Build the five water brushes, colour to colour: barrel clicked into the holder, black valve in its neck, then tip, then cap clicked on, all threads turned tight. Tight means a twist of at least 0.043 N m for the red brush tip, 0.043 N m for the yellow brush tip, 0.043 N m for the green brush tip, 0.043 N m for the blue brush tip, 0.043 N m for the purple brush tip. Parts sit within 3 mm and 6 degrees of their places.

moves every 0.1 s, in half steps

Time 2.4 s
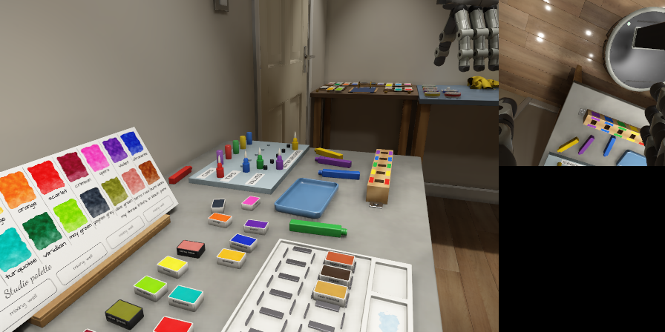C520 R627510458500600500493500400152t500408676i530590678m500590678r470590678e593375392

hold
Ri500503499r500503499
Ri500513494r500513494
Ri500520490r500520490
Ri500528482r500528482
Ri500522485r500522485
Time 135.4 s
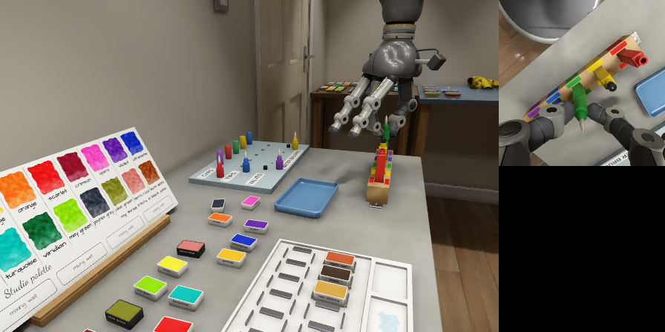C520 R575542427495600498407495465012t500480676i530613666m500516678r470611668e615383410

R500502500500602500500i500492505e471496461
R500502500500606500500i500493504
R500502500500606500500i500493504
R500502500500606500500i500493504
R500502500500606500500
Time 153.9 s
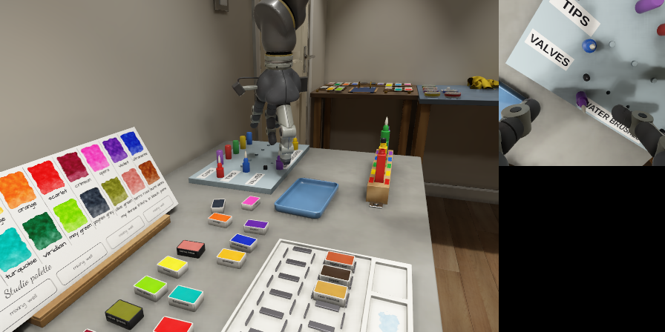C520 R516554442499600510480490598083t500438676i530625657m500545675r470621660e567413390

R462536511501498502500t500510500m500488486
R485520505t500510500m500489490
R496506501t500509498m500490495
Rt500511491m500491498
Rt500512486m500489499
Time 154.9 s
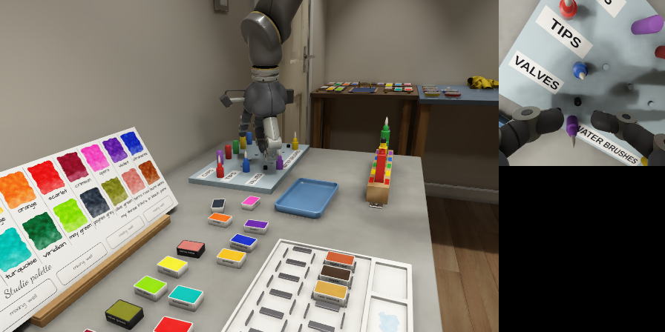C520 R511559443498599510480490597027t500469657i530625657m500520660r470621660e563419392

Rt500505501
Rt500506501
hold
Rt500505500
R500502500t500501499i500499501m500498499r500503497
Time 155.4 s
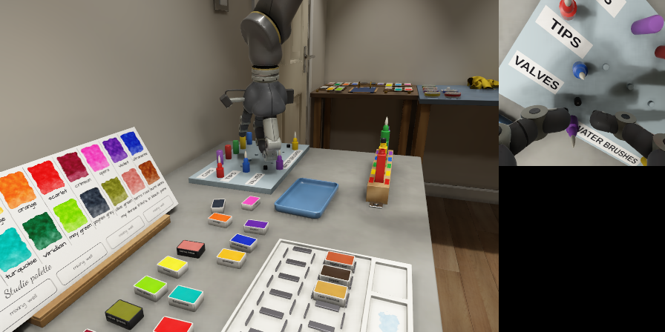C520 R511559443498599510480490597020t500476658i530625657m500519660r470621660e563419392

R500516500502498499500t500502500i500501500m500500501
R500534500t500501499i500499501m500498499
R500538500t500503499i500494505m500496498r500500499
R502530501t500501500i500499500m500499500r500504496
R501514502t500502500i500502498m500498500r500504497
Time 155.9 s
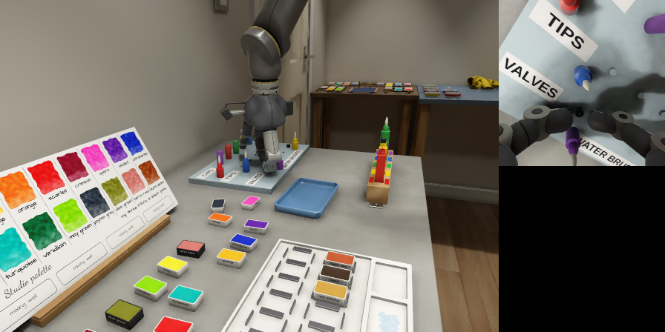C520 R511567443498599510479489597014t500478657i530618663m500516659r470618663e561423393

R500504500i500507494m500501502r500507494
Ri500506495m500499500r500505495
Rt500502500i500505495m500501500r500503497
Rt500503500i500503497m500497500
Rt500505500m500496500
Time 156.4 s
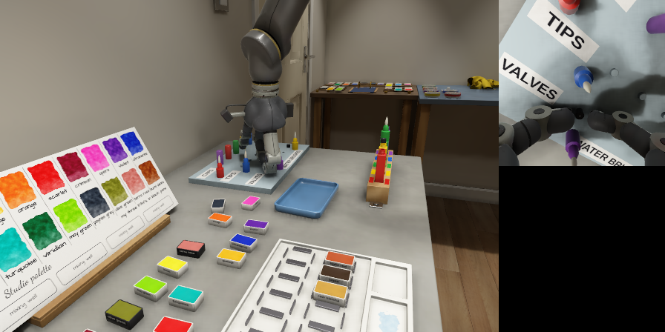C520 R511567443498599511479489597013t500480658i530621660m500516660r470624657e561424393

Rt500505500
Rt500504500m500495500
Rt500504500m500496500
Rt500501500m500496500
Rt500500499m500499499
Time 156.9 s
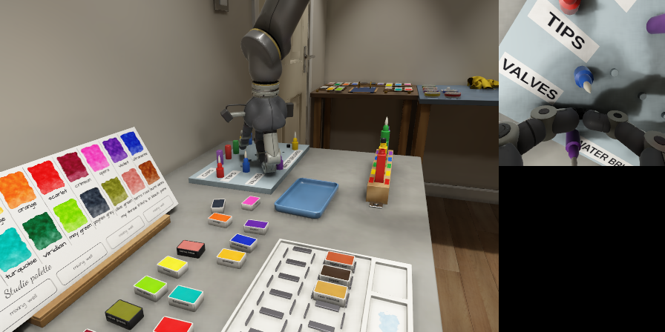C520 R511567443498599511479489597003t500485658i530621660m500511660r470624657e561424393

Rt500502498i500501499m500496497r500496504
Ri500497503r500493506
R500492500t500503499i500494505m500496498
R500480500i500494505r500492506
R500466500i500494504r500492506
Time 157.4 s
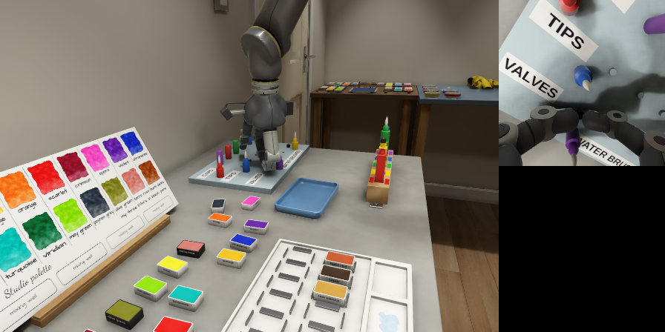C520 R511565443498599511479489597003t500484658i530616665m500511660r470617663e561422392

R504456499t500503498i500496503r500492506
R523446485i500497502m500495498r500492505
R547440467i500495503r500493504
R566444455i500497502r500495503
R576456448i500497502r500494503
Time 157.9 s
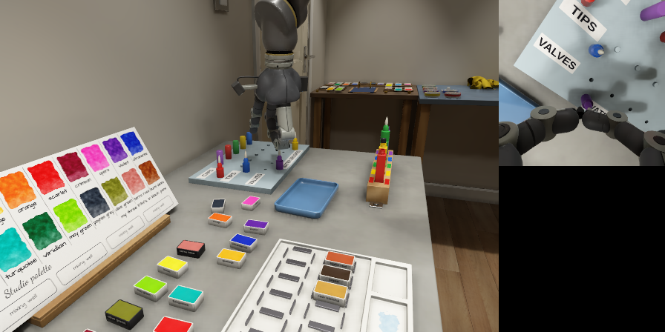C520 R520551437497599511479489597003t500484658i530609669m500510660r470606671e570408387

R580468447i500496502r500494503
R581472444i500497502
R583474444
R583476442i500497501
R583478442i500499500
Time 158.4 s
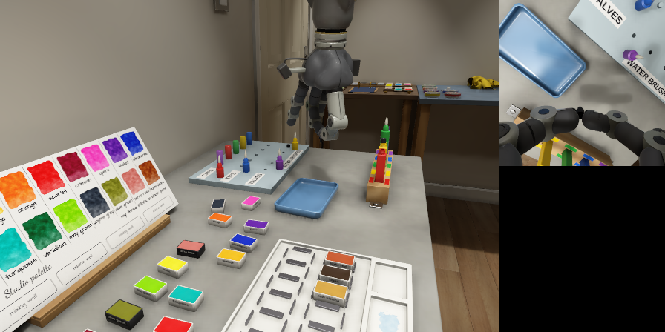C520 R542543422497599511479489597003t500484658i530605672m500510660r470600673e586392378

R583480444i500499500
R583482444i500496502
R578484447
R561492459
R538502474
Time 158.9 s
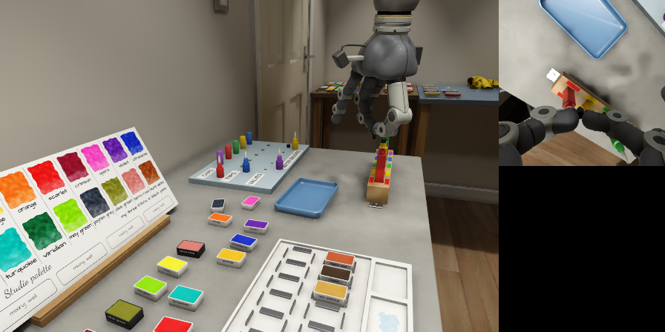C520 R564538407497599511479489597003t500484658i530600674m500510660r470600673e602382372

R517506489
hold
hold
hold
R501510502492500500500
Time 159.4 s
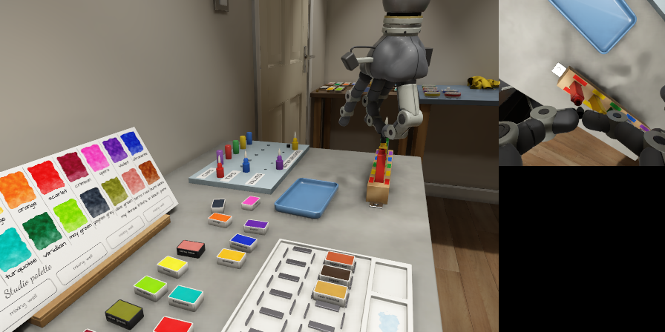C520 R566539406498599511479489597003t500484658i530600674m500510660r470600673e602382372

R501518502488500502500
R499516504490500501500
R500512500492500500500
R501510498496500501500
R500510500
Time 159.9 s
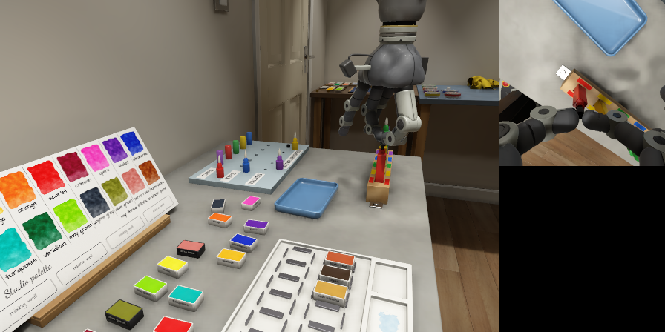C520 R566543406497600503479497598003t500484658i530600674m500510660r470600673e599383380

R501510502
R500510500
R500506500
hold
hold
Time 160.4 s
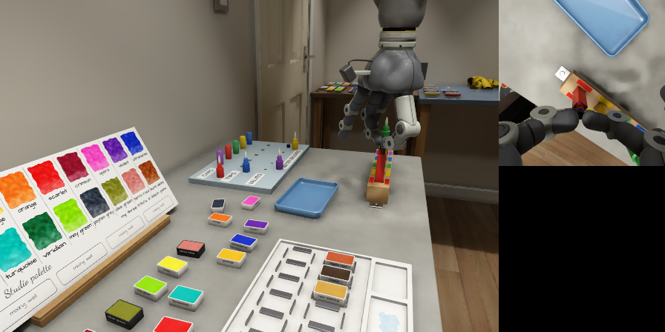C520 R566545406497600503479497598003t500484658i530600674m500510660r470600673e597384382

R500500500500498500500t500502499m500496498
Rt500501500m500499500
Rt500499500m500501500
R500498500500502500500t500498500m500502500
R497486503t500496500m500504500
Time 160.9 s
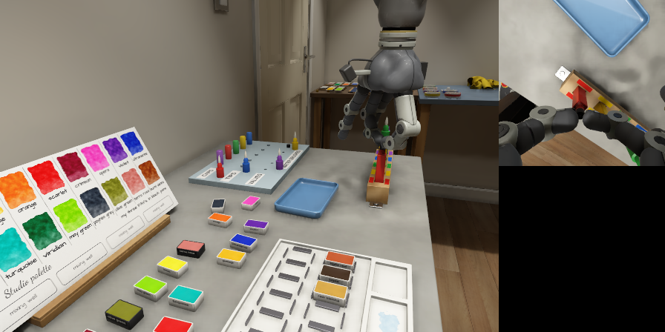C520 R566544406497600503478497598005t500483658i530600674m500512660r470600673e598384381

R491474511500504500500t500492500i500508495m500509500r500508496
R471480536500514500500t500494500i500516490r500515491
R449494561502522499500t500499500i500518488m500504500r500516490
R440504579501526498500t500501500i500516489m500501500r500515489
R443506582501526498500t500501500i500510492r500511492e445536512
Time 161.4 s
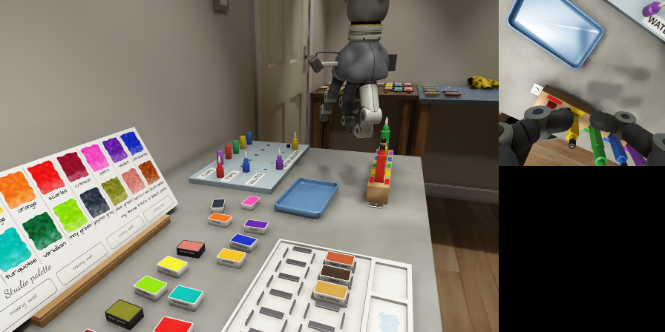C520 R554542420499600504496496600016t500479658i530620661m500519660r470619662e594386382

R448506584502526499500i500506495r500507494
R451506586502526501500i500503497r500504497
R454508589504526501500r500502498
R456508590504524499500
R460510589504522499500i500501499
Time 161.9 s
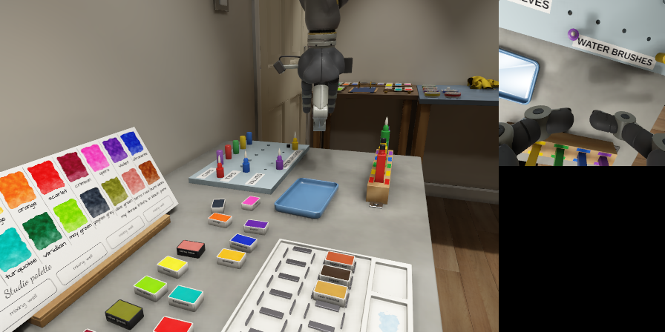C520 R541544445501600506520494598017t500479658i530624657m500519660r470624657e580398389

R463512593504522501500
R468516595502524501500
R472518594502524501500
R476522593504522501500
R478526592504520499500
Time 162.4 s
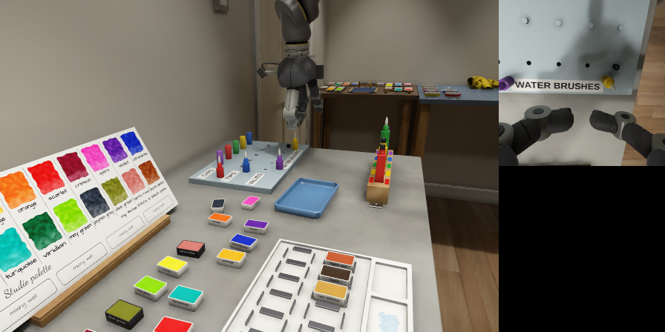C520 R533549471504600508541491591017t500479658i530625657m500519660r470625657e569413400

R481534589502520499500
R485542584502520501500
R491542561502514501500
R495534533502508501500
R498520513
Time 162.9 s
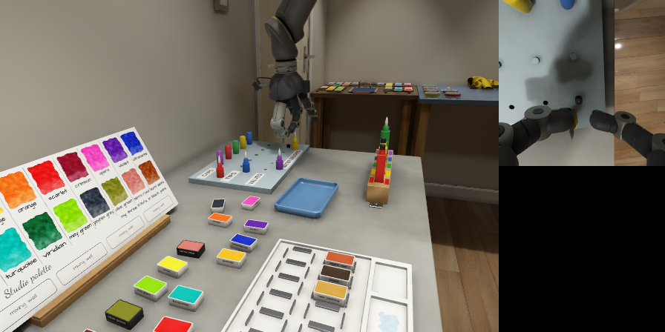C520 R530559487506600508553491584017t500479658i530625657m500519660r470625657e564430413

hold
hold
hold
R501518498
R501536498502500499500
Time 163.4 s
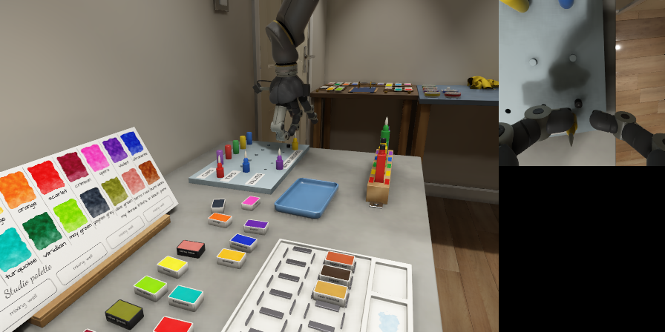C520 R531562487505600508553490585017t500479658i530625657m500519660r470625657e563431413

R502538499t500502499i500498502m500497498r500498502
R499526498t500502500i500500501m500498500r500499500
R500514500t500502499i500499501m500497499r500498501
R500504500t500503499i500493506m500496499r500494505
Rt500499500i500500499m500501500r500502499
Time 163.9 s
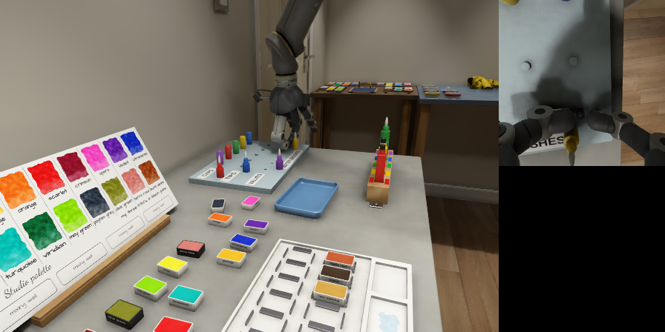C520 R530567487505599509552489584010t500481657i530618663m500515659r470621660e562435414

Rt500500501m500501501
Rt500503501m500497501
Rt500504501m500496501
Rt500505500i500506495m500495500
Rt500505500m500495500
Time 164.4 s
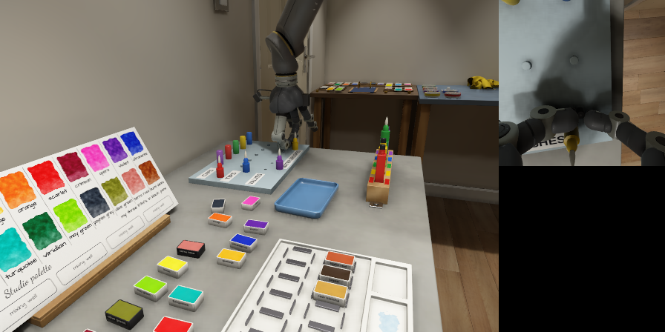C520 R530567487505599509552489584004t500485658i530621660m500512660r470625657e562435414

Rt500504500m500495500
Rt500499500m500499500
Rt500501498i500499500m500497498r500498501
Rt500502497i500495505m500495496r500494505
Ri500492506m500496497r500492507
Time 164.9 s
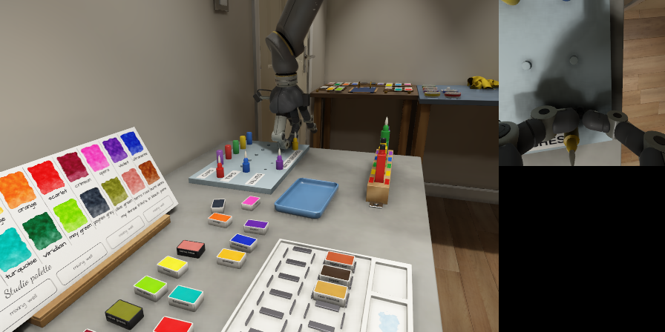C520 R530567487505599509552489584003t500485658i530621660m500511660r470618663e562435414

R500490500t500504498i500492506m500495497r500494505
R500476500i500492506m500495498r500496503
R500460500i500492505r500496503
R502446499i500492505e505470482
R512426492499502498500i500492505
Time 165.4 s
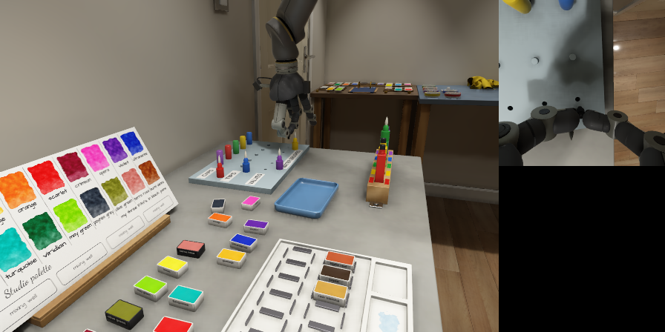C520 R531557487505599509553489584003t500485658i530609668m500511660r470612667e563429411

R526414482499506498500i500493504
R550426466500510500500i500494504
R573450451500516500500i500494503r500499500
R585468443499518498500
R589476440498518499500
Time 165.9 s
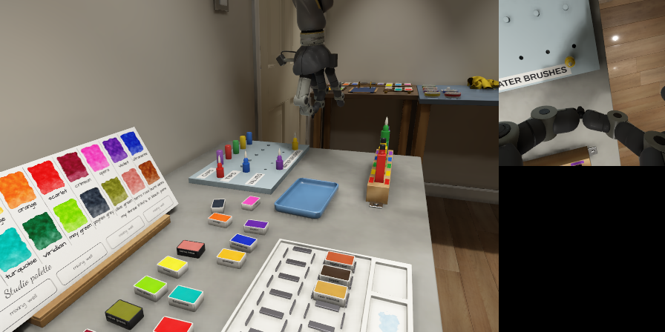C520 R548541475506599509563489577003t500485658i530600673m500511660r470610668e571410400

R590482439498520499500r500495503
R590486439499520498500r500493504
R590490438499520498500
R590492438498520499500r500495503
R590494439498520499500r500496502
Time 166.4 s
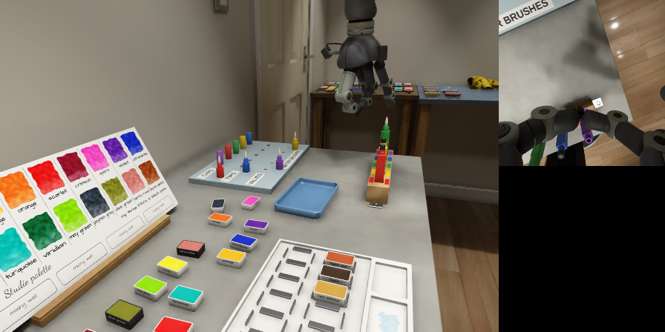C520 R573538458507600507576490564003t500485658i530600674m500511660r470603672e583395391

R587498443499518498500
R566504455499514498500
R540508473499510498500
R517508489
hold
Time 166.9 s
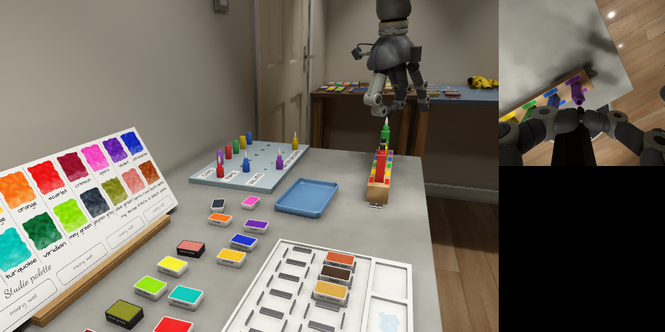C520 R586539449508600506582490556003t500485658i530600673m500511660r470600674e590390388

hold
hold
R501508502
R501516502
R501518502498500501500
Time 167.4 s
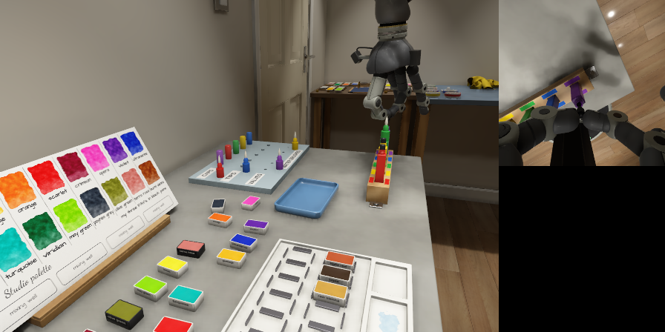C520 R586541450508599506582490556003t500485658i530600673m500511660r470600674e588391389

R500514500
R500512500
R500510500
R500510500
R500510500
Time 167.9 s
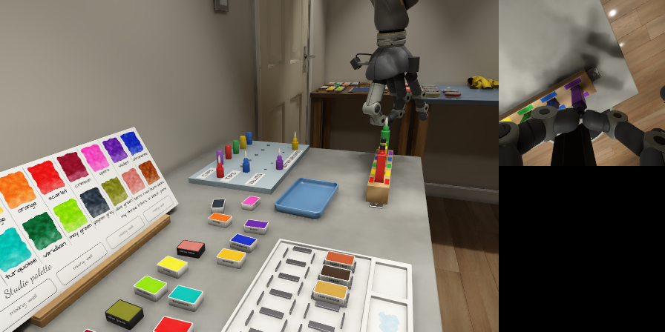C520 R585544450508600505582490556003t500485658i530600673m500511660r470600674e586393392

hold
hold
hold
Rt500502499m500497498
R500500500500498500500t500499500m500499500
Rt500498500m500502500
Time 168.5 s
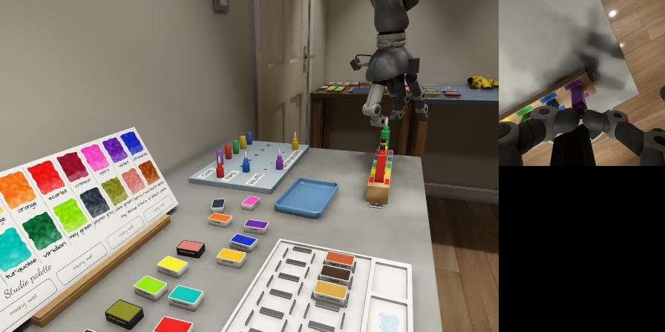C520 R585545450508600505582490557003t500485658i530600673m500511660r470600674e586393393

R502500499500502500500t500497500m500503500
R502494499t500496500m500505500
R500486500t500493500i500511494m500509500r500511494
R500480500t500495500i500515491m500507500r500516490
R500482500i500516490r500516489
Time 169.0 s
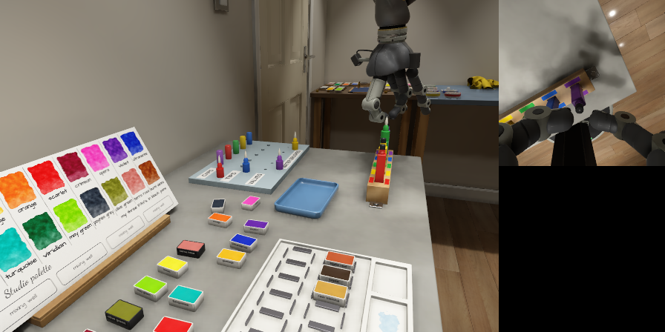C520 R585542450508600505582491556018t500478658i530610668m500519660r470612667e588391391

R500490500i500513491r500514490
Ri500510493r500510492
Ri500508494
Rr500503497
Rt500499500
Rt500492508m500508507r500501499
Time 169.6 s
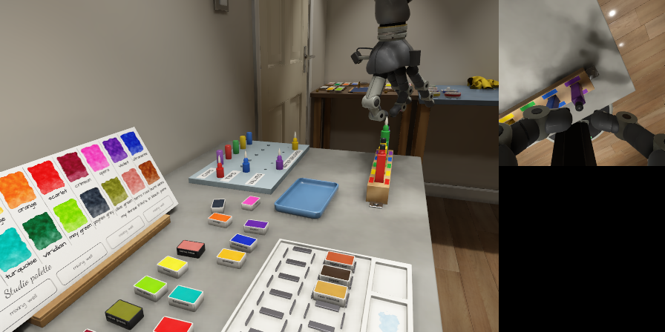C520 R586541450508600505582490556020t500477658i530624657m500520660r470624658e588391390

Rt500473518m500530518
Rt500448520m500548519
Rt500442512m500555511
Rt500456503m500538502
Rt500473496i500500499m500525497
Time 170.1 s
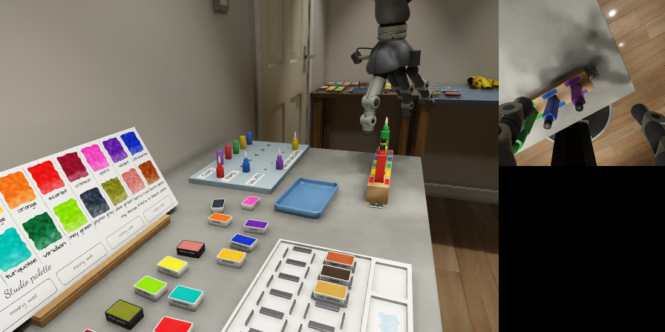C520 R586541450508600505582490556136t500420679i530624657m500579681r470624657e588391390

Rt500488496
Ri500501499
R496500501500498500500t500502499i500503497m500497499
R480494508500488500500t500511500m500489500
R459488516500474500500t500512500m500489500
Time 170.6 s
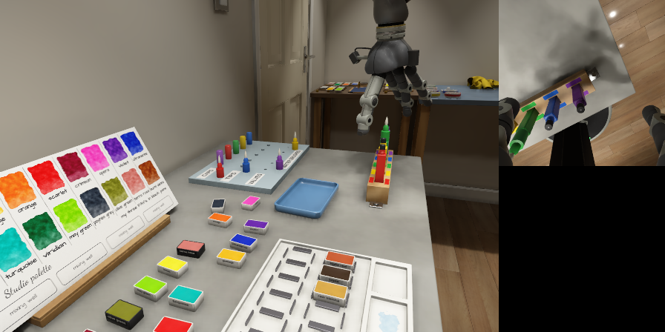C520 R584540450508600505580490559148t500413676i530621660m500585679r470624657e588391390

R430490523500458500500t500511500m500489500
R406494528500446500500t500508499m500489499
R395498525498438501500t500506499m500489499
R393500520498436501500t500505500m500489500e476524511
R393502511500436500500t500506500m500488500
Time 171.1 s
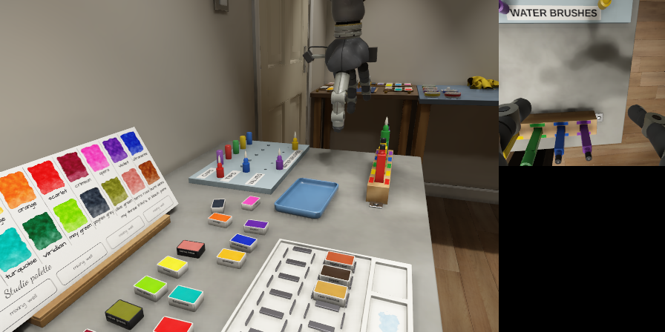C520 R559539457505600508540491591117t500426676i530620661m500567678r470624657e583396392

R390502504500436500500t500507500m500487500
R391504497498438501500t500509500m500488500
R391508493498436501500t500509500m500488500
R393510484498436501500t500509500m500488500
R394510475498436501500t500509500m500488500
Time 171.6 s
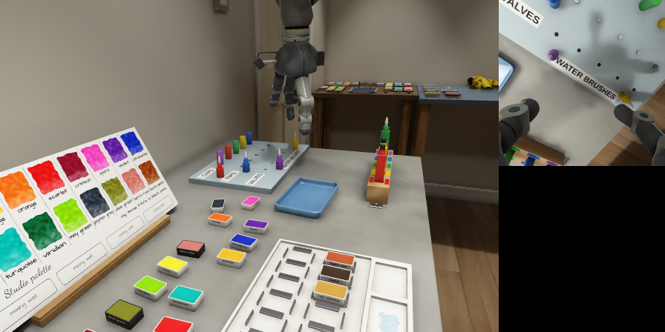C520 R528541455501600508479493597089t500436676i530620661m500549678r470624657e575404396

R397512470499436502500t500509500m500488500
R400514465499436502500t500510500m500488500
R401514456498434501500t500510500m500488500
R403516450498434501500t500510500m500488500
R408518444499436502500t500511500m500495500
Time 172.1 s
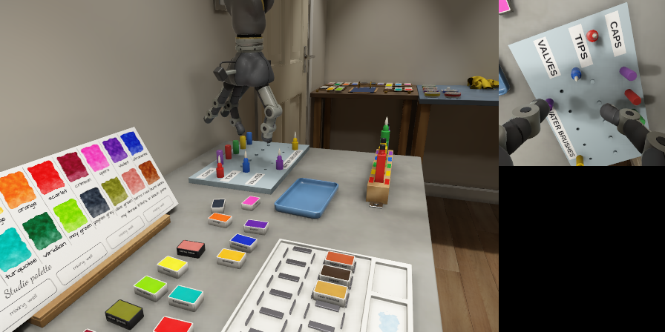C520 R500545445497600505425495566058t500449676i530620661m500531678r470624657e568415400

R416518444497440503500t500512500m500495500
R433514451498450501500t500512500m500496500
R454510464498464501500t500513500
R477504480499482502500t500513499
Rt500502499m500497499
